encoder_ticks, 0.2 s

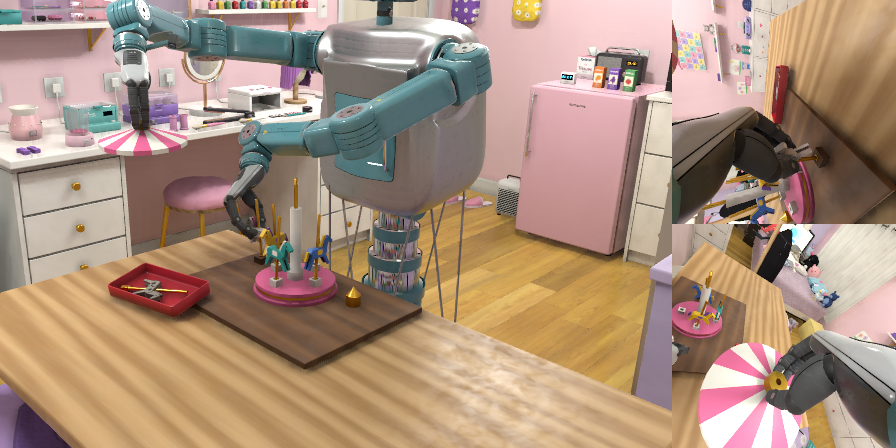R joints 104 17 -76 46 101 -72 -30, 665 -105 315, 0 0 -100, 54 84 0, 22, tips 15 24 124, 23 62 126, 6 60 126. L joints 78 -6 -99 79 30 -113 71, 489 27 84, -2 64 -77, -100 -2 0, 11, tips 15 -32 125, 24 -58 126, 7 -59 125. Torso joints 272. Base. Camera 1352 1146 587, -66 -67 -33, -72 70 2
3233,2245,1181,2567,3196,1227,1708,22,15,24,124,23,62,126,6,60,126,2940,1983,920,2950,2388,761,2853,11,15,-32,125,24,-58,126,7,-59,125,272,0,0,2048

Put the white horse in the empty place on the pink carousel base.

3234,2245,1181,2568,3196,1226,1709,7,18,46,117,22,48,121,6,51,122,2941,1984,921,2951,2389,759,2852,0,17,-50,119,22,-48,122,5,-52,122,272,0,0,2048
